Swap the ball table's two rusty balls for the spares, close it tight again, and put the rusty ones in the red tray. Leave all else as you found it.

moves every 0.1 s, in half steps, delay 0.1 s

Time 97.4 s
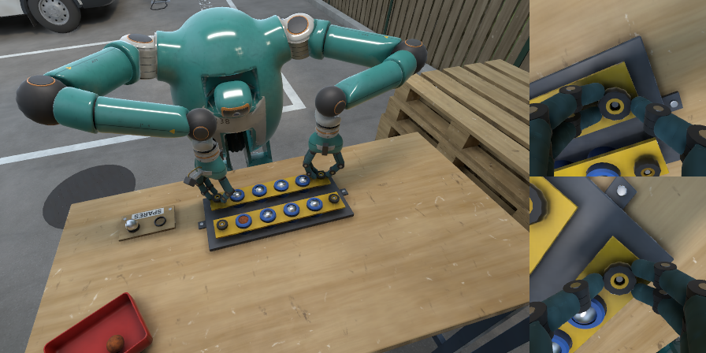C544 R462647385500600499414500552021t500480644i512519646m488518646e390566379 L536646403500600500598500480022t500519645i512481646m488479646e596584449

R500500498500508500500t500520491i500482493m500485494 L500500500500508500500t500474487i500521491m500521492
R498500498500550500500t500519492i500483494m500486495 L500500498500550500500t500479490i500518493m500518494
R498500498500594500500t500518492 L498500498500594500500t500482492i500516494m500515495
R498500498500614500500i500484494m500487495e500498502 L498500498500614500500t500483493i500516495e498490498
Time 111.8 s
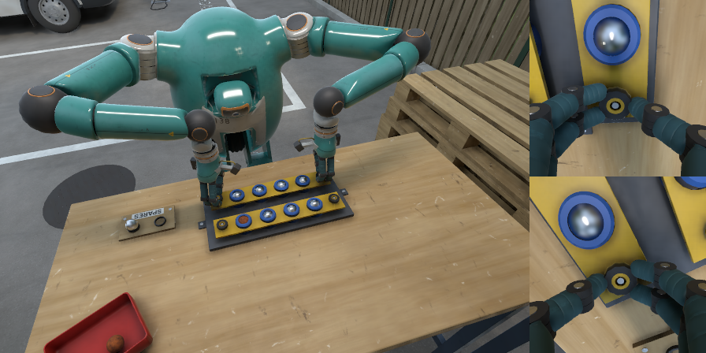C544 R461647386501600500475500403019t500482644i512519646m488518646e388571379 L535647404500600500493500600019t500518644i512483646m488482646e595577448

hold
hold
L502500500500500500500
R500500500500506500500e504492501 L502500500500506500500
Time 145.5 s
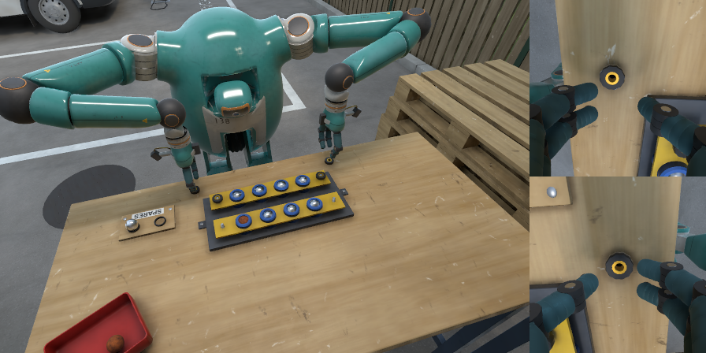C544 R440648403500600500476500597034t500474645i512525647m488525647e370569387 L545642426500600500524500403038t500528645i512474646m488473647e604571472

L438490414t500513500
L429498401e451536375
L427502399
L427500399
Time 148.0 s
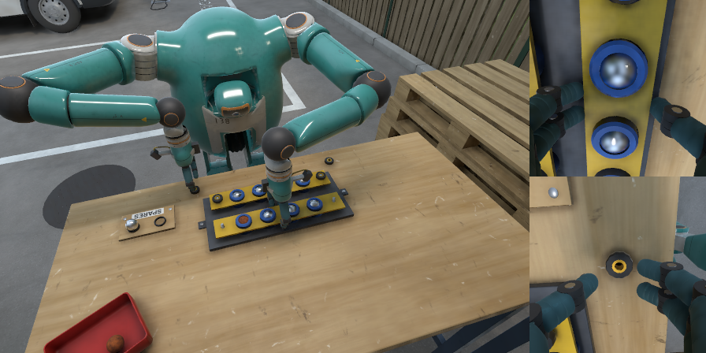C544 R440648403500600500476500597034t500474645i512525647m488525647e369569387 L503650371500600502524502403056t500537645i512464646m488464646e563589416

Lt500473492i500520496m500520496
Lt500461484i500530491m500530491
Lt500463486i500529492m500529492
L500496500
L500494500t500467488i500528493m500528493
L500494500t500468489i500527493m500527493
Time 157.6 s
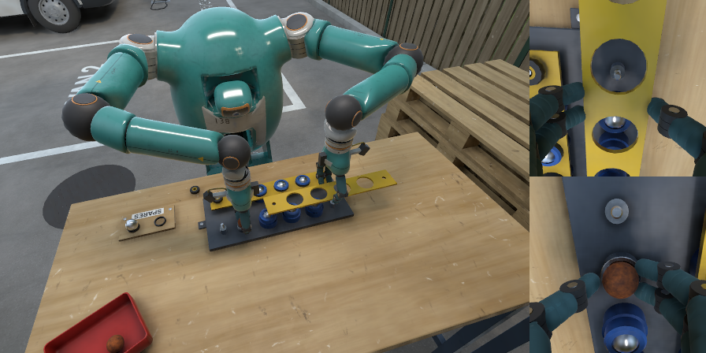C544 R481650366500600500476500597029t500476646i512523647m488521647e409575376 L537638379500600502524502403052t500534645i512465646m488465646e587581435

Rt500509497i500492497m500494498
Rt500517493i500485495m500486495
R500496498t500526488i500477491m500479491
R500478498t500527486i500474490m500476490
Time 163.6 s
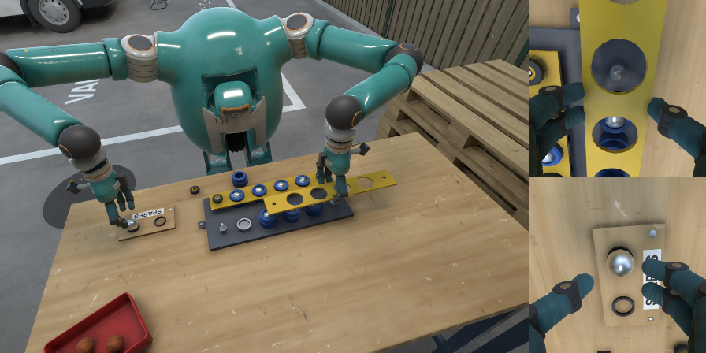C544 R404643368500600499476501597042t500470645i512529647m488529647e345562410 L537638379500600502524502403052t500534645i512465646m488465646e587581435

hold
R502520500502500500500
R502540500
R500548498
R500542498t500503500i500495500m500496500
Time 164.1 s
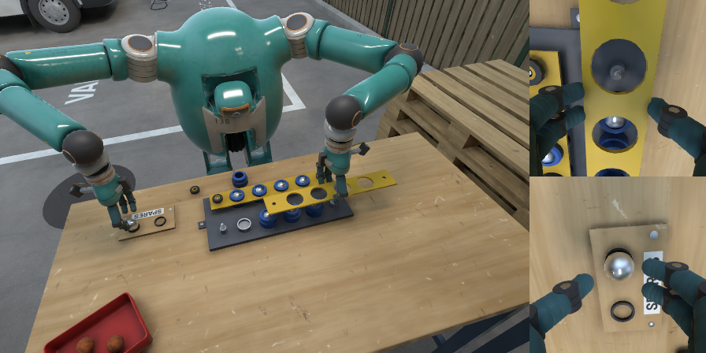C544 R404647368500600500476500597042t500470645i512529647m488529647e345564409 L537638379500600502524502403052t500534645i512465646m488465646e587581435

R500528500t500511500i500489500m500489500
R500512500t500509498i500493498m500493498
Rt500501500i500497500m500498500
R500500500t500502500i500498499m500498500
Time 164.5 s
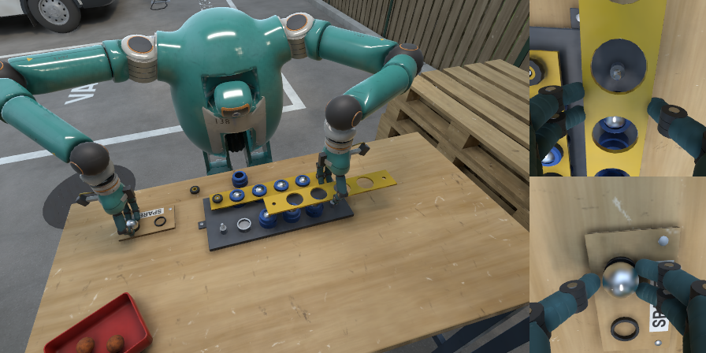C544 R404653368500600500477500597027t500478645i512523647m488522646e346567407 L537638379500600502524502403052t500534645i512465646m488465646e587581435

Rt500514495i500487496m500488497
Rt500528487i500476491m500477492
R500496500t500534481i500471487m500473488
R500480500t500531484i500474489m500476490 Lt500472492i500525493m500525493
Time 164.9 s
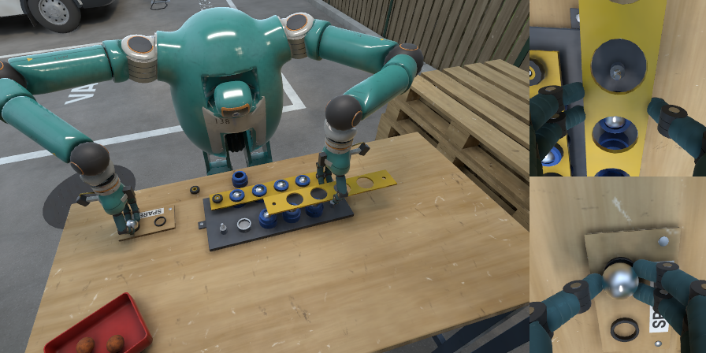C544 R404653368500600500477500597023t500480644i512521646m488520646e346567407 L537638379500600502524502403052t500534645i512465646m488465646e587581435

R502460500t500525488i500478491m500480492
R510444500t500522490i500480492m500482493
R525440499t500524489i500478492m500481492
R551458499t500527487i500476491m500478491
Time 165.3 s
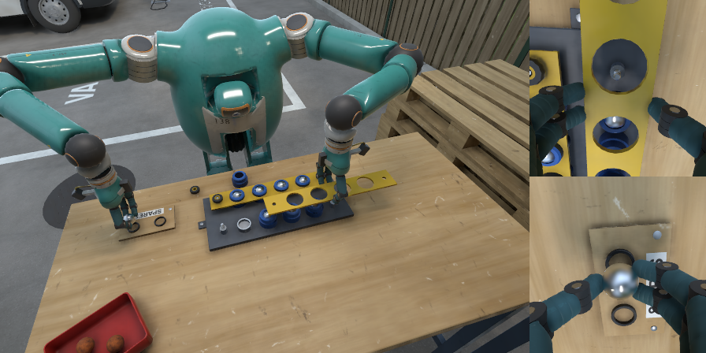C544 R405646368500600500476500597022t500481644i512521646m488519646e346564408 L537638379500600502524502403052t500535645i512466646m488466646e587581435

R580480496t500530484i500473488m500475489e543504450
R603492497t500531483i500472488m500474489e563510434
R615496496m500475489e578514429
R619500496t500531484e589518429
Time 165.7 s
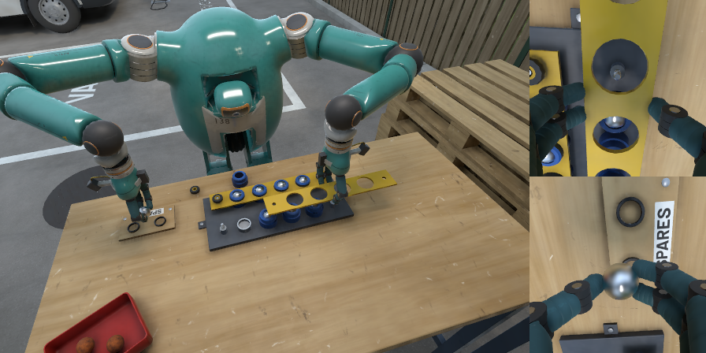C544 R421640367500600500477500597022t500481644i512520646m488519646e354565399 L537638379500600502524502403052t500535645i512466646m488466646e587581435

R619500496t500530484i500473488e593518436
R619502498e600518443
R619496496e604512454
R619498496e608512461
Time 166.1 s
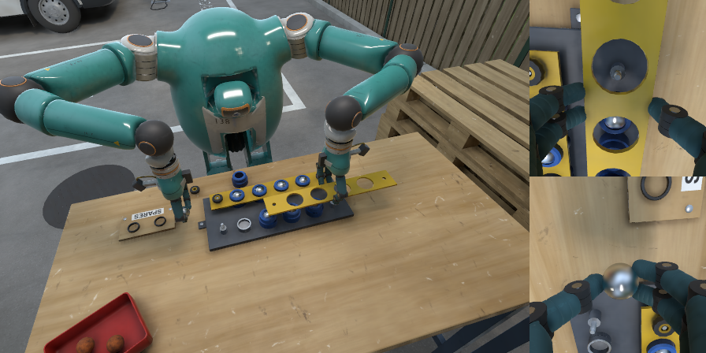C544 R447640366500600501477499597022t500481644i512520646m488519646e375569384 L537638379500600502524502403052t500535645i512466646m488466646e587581435

R617500496e609512470
R607502498e601510478
R595504497e588510488
R564522499e562518495
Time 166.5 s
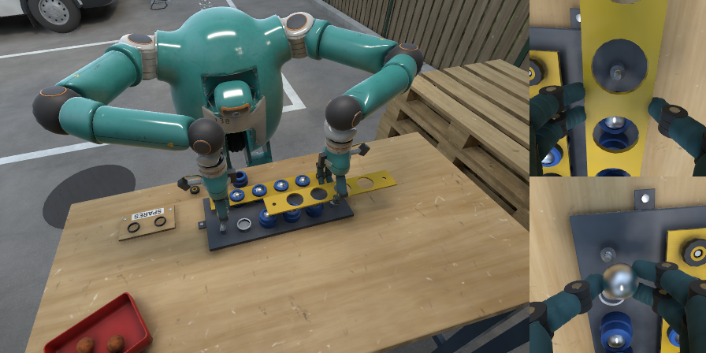C544 R472640365499600501477499597022t500481644i512520646m488519646e398571377 L537638379500600502524502403052t500535645i512466646m488466646e587581435

R535536499e535522499
R513544499e515524499
R502540498t500523490i500479492m500481493
R500526500t500508497i500493498m500493498
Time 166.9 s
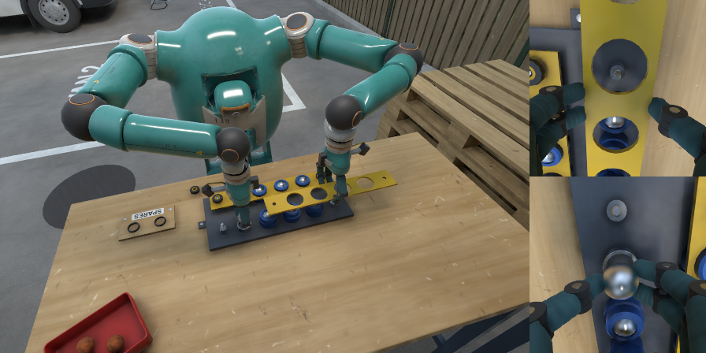C544 R481647365500600501477499597022t500481644i512520646m488519646e408575376 L537638379500600502524502403052t500535645i512466646m488466646e587581435

R500510502t500499500i500501500m500501500
Rt500498500i500502500m500502500
Rt500498500i500504500m500504500
Rt500497499i500505500m500505500
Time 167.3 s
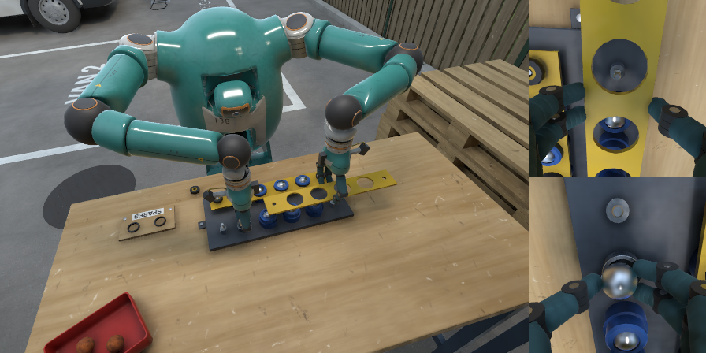C544 R481650365500600500477500597026t500478644i512521646m488520646e408577376 L537638379500600502524502403052t500535645i512466646m488466646e587581435

Rt500493501i500508501m500509501
Rt500494501i500509501
Ri500506501
R500488498i500501500m500502500
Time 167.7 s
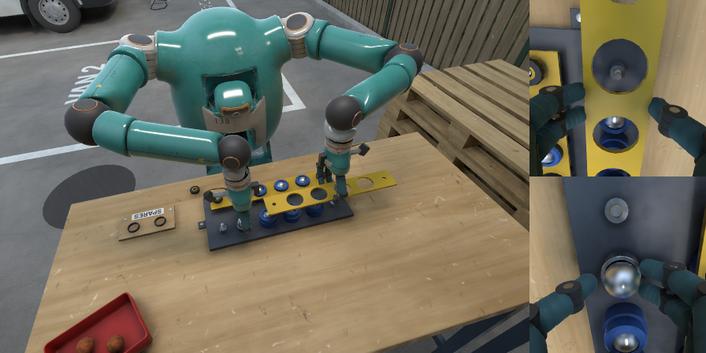C544 R481650365500600501477499597038t500472645i512528646m488527646e408578376 L537639379500600502524502403052t500535645i512466646m488466646e587581435

R500472500
R499460506t500495500i500503500m500504500
R497456514i500503500
R495464534
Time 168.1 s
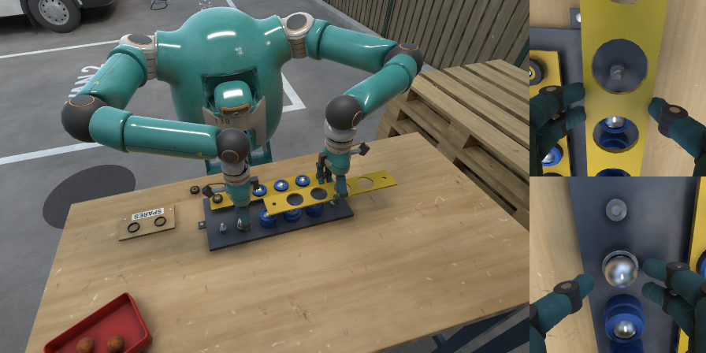C544 R481645366500600500477500597043t500470645i512530647m488530646e408575376 L537638379500600502524502403052t500535645i512466646m488466646e587581435

R491482561
R488496585e487488501
R487500601e492490500
R485500609500500500500e498492500
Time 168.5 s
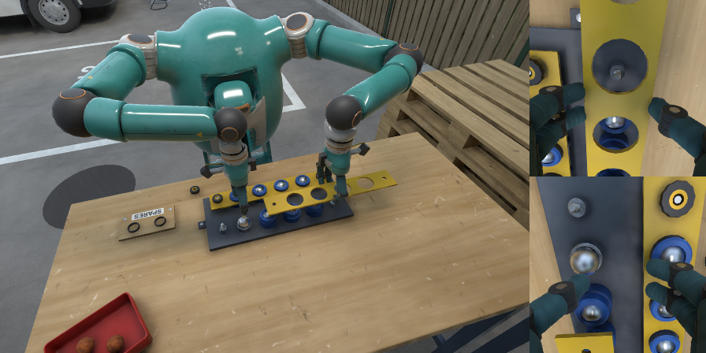C544 R480641378500600500477500597049t500466645i512533647m488532646e405572377 L537638379500600502524502403052t500535645i512466646m488466646e587581435

R485502611
R486500603
R487502589
R490506565
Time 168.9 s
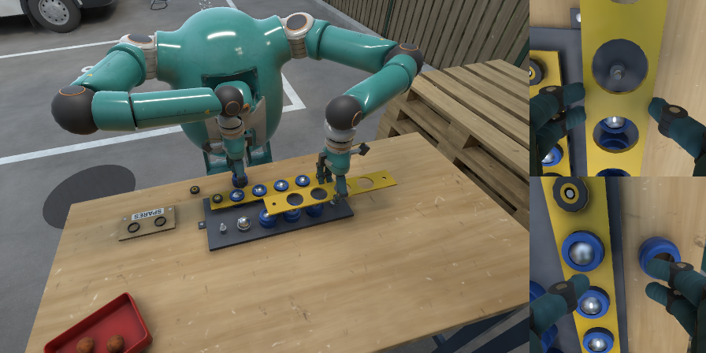C544 R476641402500600500476500597049t500466645i512533647m488533646e406571376 L537638379500600502524502403052t500535645i512466646m488466646e587581435

R494514538
R499516516
hold
R500502500
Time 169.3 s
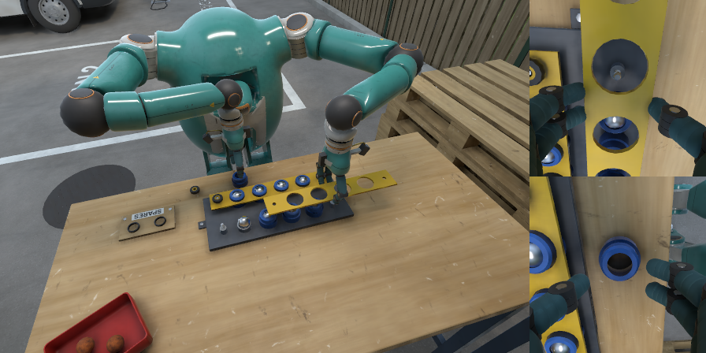C544 R475643411500600500477500597049t500466645i512533647m488533646e410572376 L537638379500600502524502403052t500535645i512466646m488466646e587581435

R500500500
hold
R500508500
R498526498
R498538498
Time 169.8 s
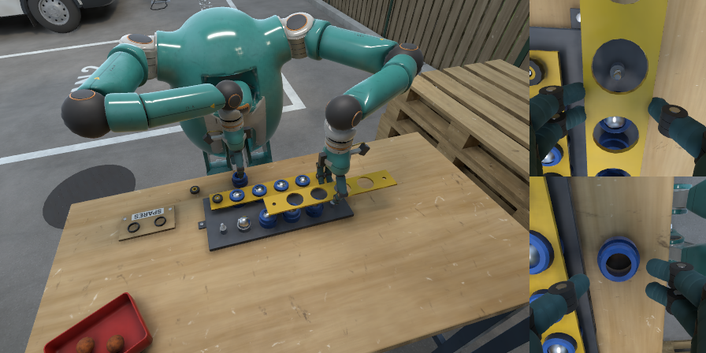C544 R475644411500600500477500597049t500466645i512533647m488533646e410573376 L537638379500600502524502403052t500535645i512466646m488466646e587581435

R498540498
R500530500t500504500i500495500m500495500
R500516500
Rt500504500i500495500m500495500
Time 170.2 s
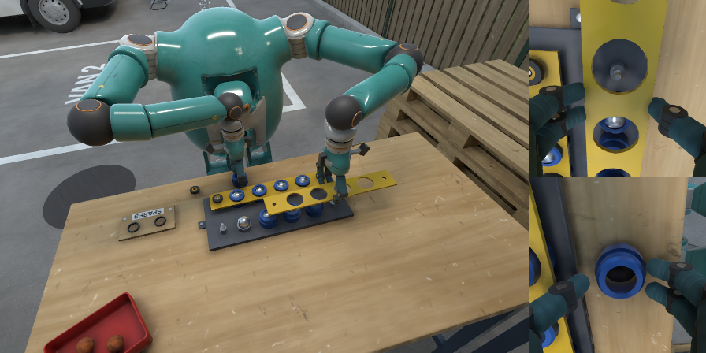C544 R475651411500600501476499597048t500467645i512532647m488532646e410578376 L537638379500600502524502403052t500535645i512466646m488466646e587581435

Rt500504500i500495500m500495500
R500500500t500504500i500495500m500496500
Rt500504500
Rt500506499i500495499m500495499
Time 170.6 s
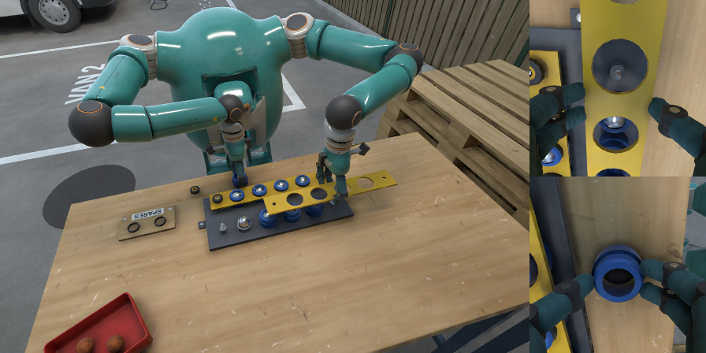C544 R475652411500600500477500597038t500471645i512526647m488526647e410579376 L537638379500600502524502403052t500535645i512466646m488466646e587581435

Rt500520493i500485495m500485495
Rt500531486i500476491m500476491
Rt500529488m500478492
Rt500523491i500480493m500481494
Rt500517495i500484496m500485496
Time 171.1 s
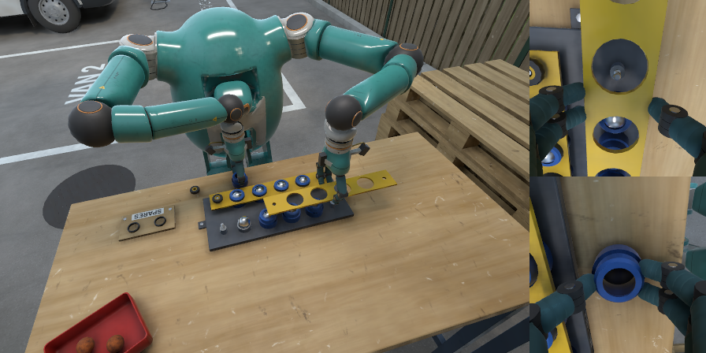C544 R475652411500600500477500597034t500474644i512525646m488525646e410579376 L537638379500600502524502403052t500535645i512466646m488466646e587581435

hold
Rm500486496
R500490500t500517495i500485496
R500472500t500517495i500486496m500487497
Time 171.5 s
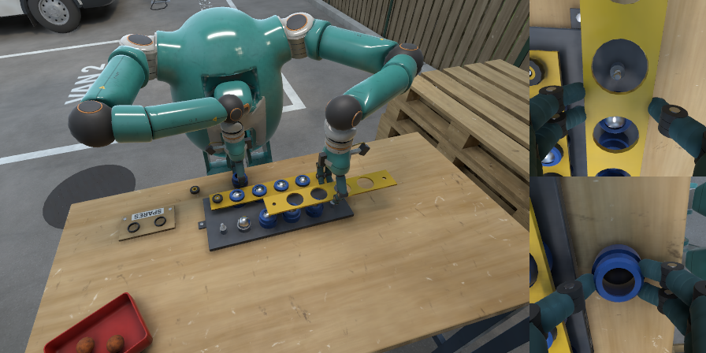C544 R475652411500600501477500597034t500473645i512525647m488524646e410579376 L537638379500600502524502403052t500535645i512466646m488466646e587581435

R500452498t500516495m500488497
R500434492i500487496
R503434474t500515496m500489497
R509454449t500514496e481464504
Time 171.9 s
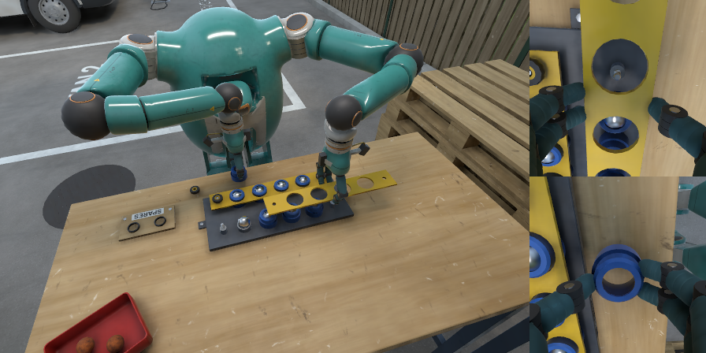C544 R475642410500600500477500597034t500473645i512525647m488524646e409572376 L537638379500600502524502403052t500535645i512466646m488466646e587581435

R510476422i500488497
R513492400502498500500m500490497
R515502389 Lt500470491i500523494m500523494
R518502385502500500500t500514496
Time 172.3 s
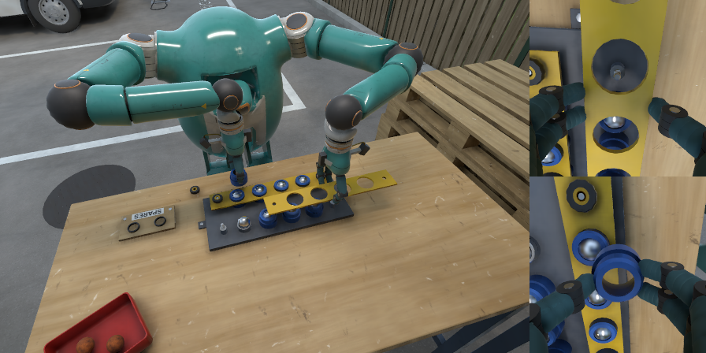C544 R477636394500600501476499597035t500473645i512525647m488524646e405568377 L537638379500600502524502403052t500535645i512466646m488466646e587581435

R516500393t500516495i500487496m500489497
R513500409500500500500t500518494i500485495m500487496
R510510433t500519494i500484495m500486496e517504497
R506526460t500517495i500486496m500488497
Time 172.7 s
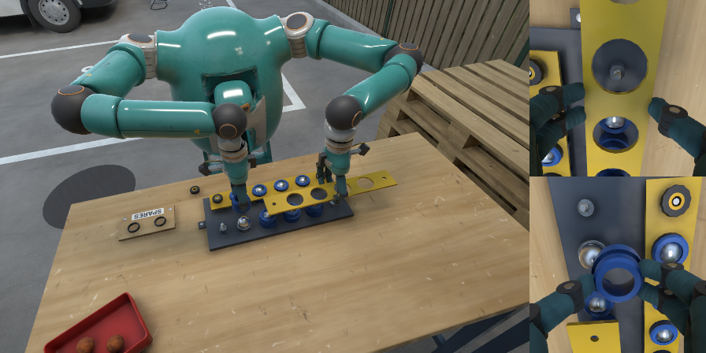C544 R480636371500600503476497597034t500473645i512525647m488524646e406571377 L537638379500600502524502403052t500534645i512466646m488466646e587581435

R504534482t500515496i500488497m500489497
R501534494t500513496i500489497m500491497
R500528498
hold
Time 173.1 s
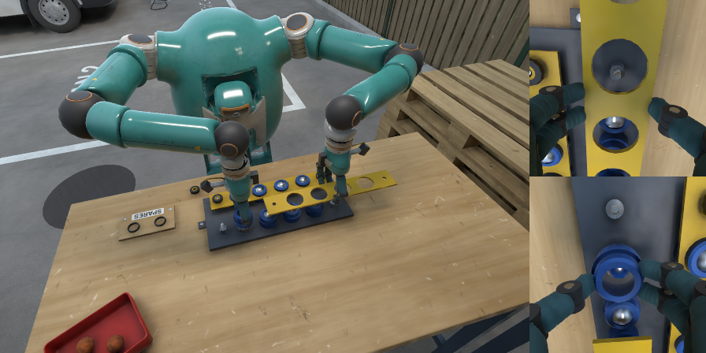C544 R481643366500600502476498597035t500473645i512525647m488524646e408574376 L537638379500600502524502403052t500534645i512466646m488466646e587581435

R500502500
R500500502
hold
hold
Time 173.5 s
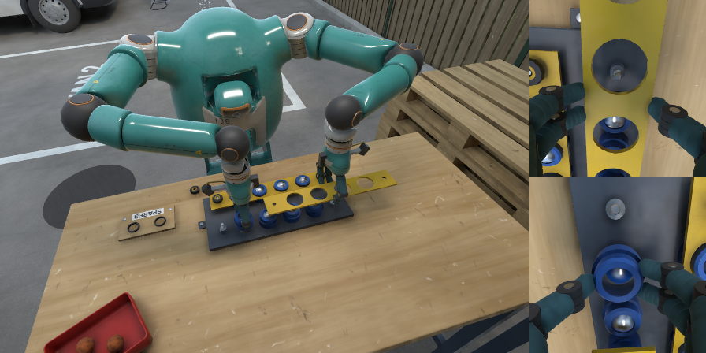C544 R481644366500600502476498597035t500473645i512525647m488524646e408575376 L537638379500600502524502403052t500534645i512466646m488466646e587581435

R500502502498500502500t500515496i500488497m500490498
R500504502496500501500
R500506502
R500506500
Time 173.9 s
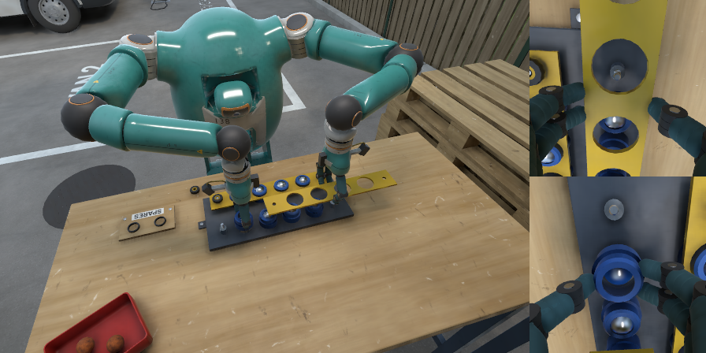C544 R481645366499600501476499597035t500473645i512525647m488524646e408575376 L537638379500600502524502403052t500534645i512466646m488466646e587581435

R500506500t500513496i500488497
R500506500t500512497i500489497
R500506500m500491498
R500506500t500511497
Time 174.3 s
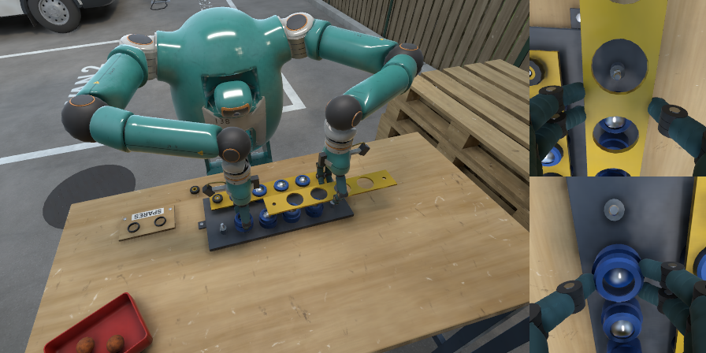C544 R481646366499600500476499597035t500473645i512525647m488524647e408576376 L537638379500600502524502403052t500534645i512466646m488466646e587581435

R500506500i500490497m500492498
R500506500
R500508500
R500508500t500506499i500495499m500496499
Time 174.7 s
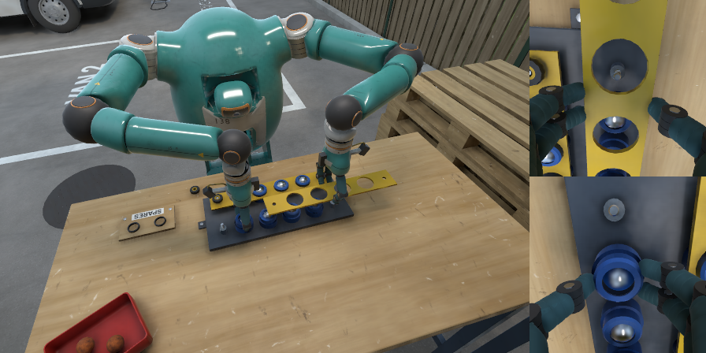C544 R481648366499600500476499597035t500473645i512525647m488524647e408576376 L537638379500600502524502403052t500534645i512466646m488466646e587581435

R500508500t500501500i500500501m500499500
R500506500t500498500i500501500m500502500
Rt500497500i500503500m500503500
Rt500496500i500504500m500504500
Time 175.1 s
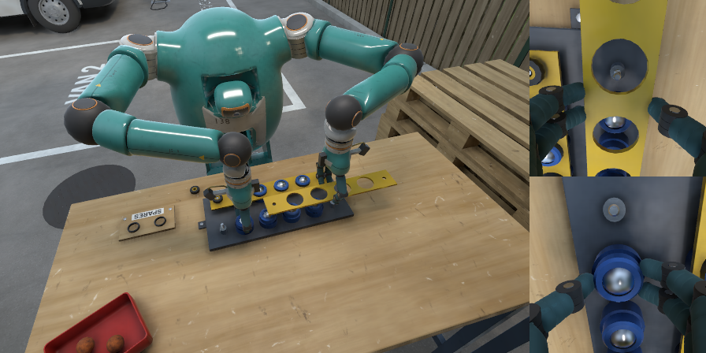C544 R481649366499600500476500597037t500472646i512527647m488526647e408577376 L537638379500600502524502403052t500534645i512466646m488466646e587581435

Rt500494500i500506500m500507500
Rt500496500
Rt500498500
R500496500
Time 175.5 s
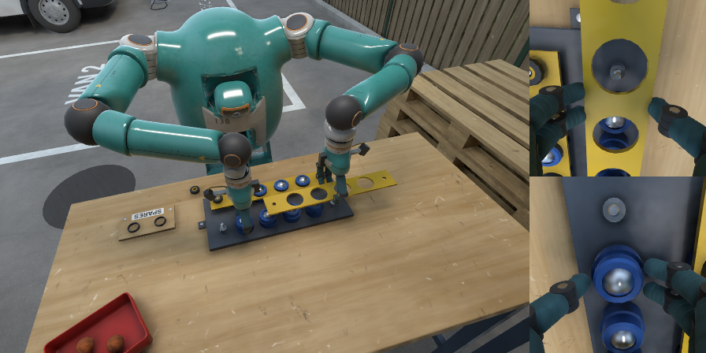C544 R481649366499600500476499597048t500466646i512532647m488531647e408577376 L537638379500600502524502403052t500534645i512466646m488466646e587581435

R500482500
R498464502t500504500i500495500m500495500
R492456507t500505500i500494500
R482458517t500505500m500495500 L496498499
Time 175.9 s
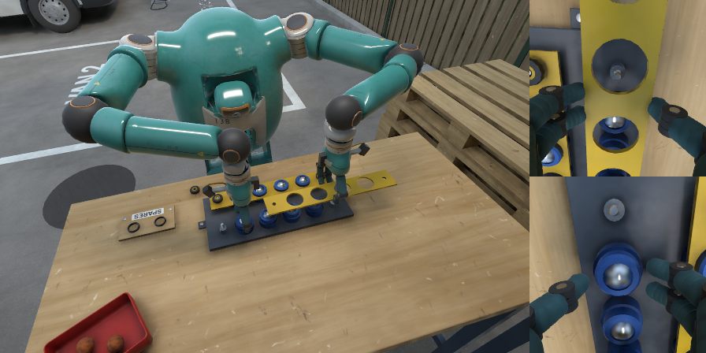C544 R481645366499600500476500597049t500467646i512532647m488532647e408575376 L537638379500600502524502403052t500534645i512466646m488466646e587581435

R462472533t500505500i500495500m500495500e462474504 L480500496
R445490550t500509498i500492498m500493498 L461500492
R428502562t500503500i500498500m500497500 L432498484
R418504571 L409500477
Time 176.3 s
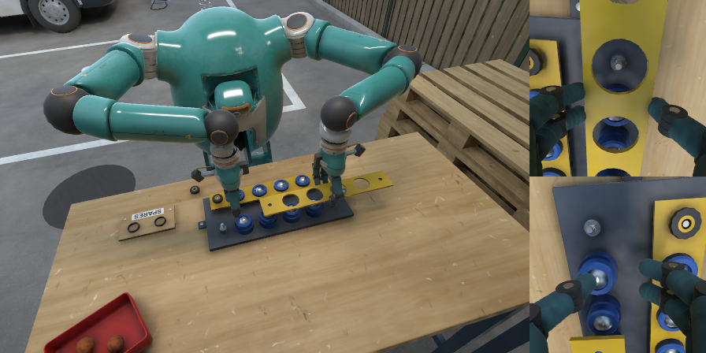C544 R474639373499600500476500597035t500474645i512525647m488526647e400570377 L533638378500600502524502403052t500534645i512466646m488466646e585581433

R415502574t500498501 L396500472498500500500
R415502576i500501500 L395502474
R417502575e425486527 L414506480
R422504569e430486530 L440514485e455504470
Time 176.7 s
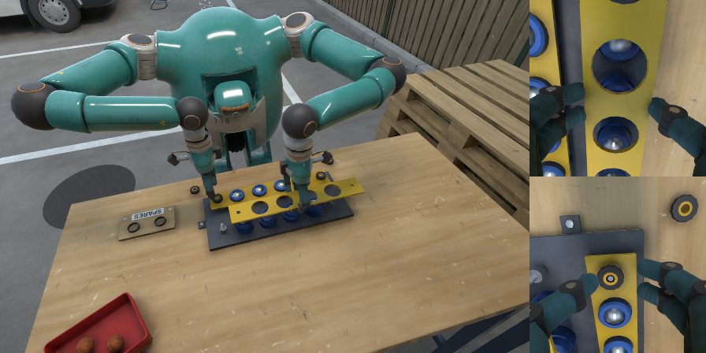C544 R456640389500600500476500597033t500474646i512525647m488525647e382569381 L512639373500600501524501403052t500534645i512466646m488466646e570583420

R437514556500500500500 L467524493e477508485
R454524542 L486528497e493512496
R475534523 L498520500500500502500
R490534508 L500504498
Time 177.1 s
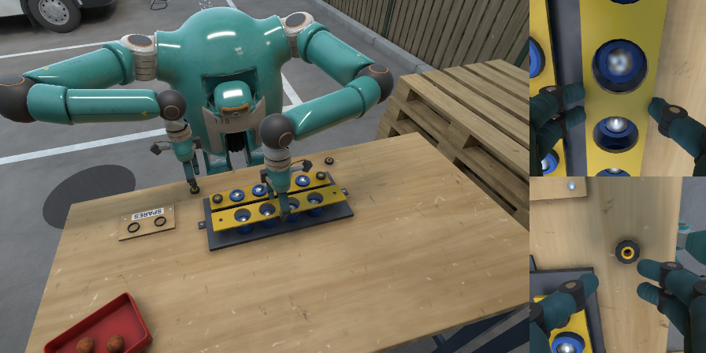C544 R442643401500600500476500597033t500474646i512525647m488525647e370569387 L503644371500600501524501403052t500534645i512466646m488466646e564586416

R497524504
hold
hold
hold
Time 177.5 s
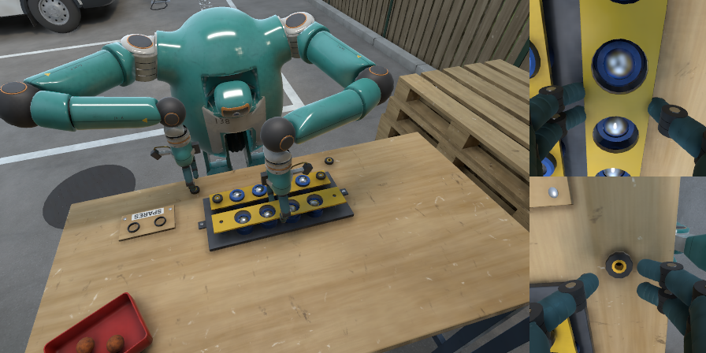C544 R440648403500600500476500597033t500474646i512525647m488525647e369572387 L503645371500600501524501403052t500534645i512466646m488466646e564586416

L500502500
L500506498500500498500
L500506500
L502504502
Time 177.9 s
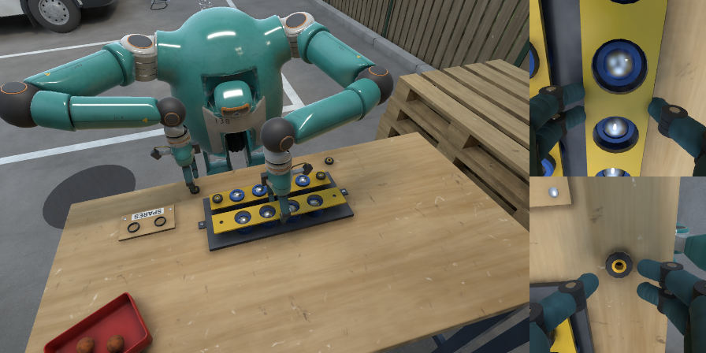C544 R440648403500600500476500597033t500474646i512525647m488525647e369572387 L503645371500600501524501403052t500534645i512466646m488466646e563586416

hold
L500500502
L498500500
hold
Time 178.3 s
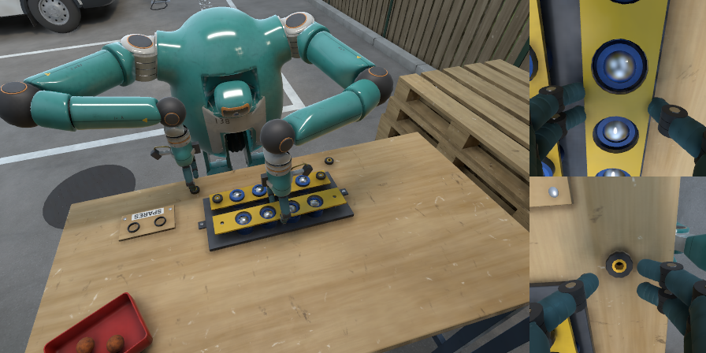C544 R440648403500600500476500597033t500474646i512525647m488525647e369572387 L503646371500600501524501403052t500534645i512466646m488466646e564587416

hold
L500500498
hold
L502502500
